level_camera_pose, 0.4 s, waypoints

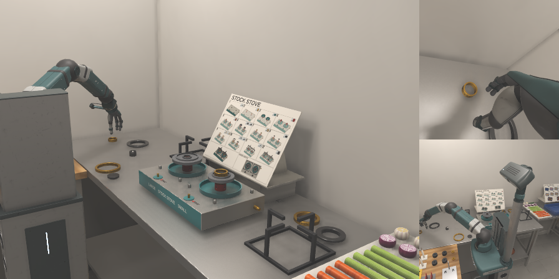R -501 615 2205, -2 100 -1, 26 1 96, 63, tips 15 8 124, 24 86 125, 7 86 125. Base. Camera 695, 0 29 96, 100 -1 0
R375654801498600499526501596063t500500500i500500500m500500500 B500500500

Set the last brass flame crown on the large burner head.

R368662814500600500520500598063m500499501 B500500501
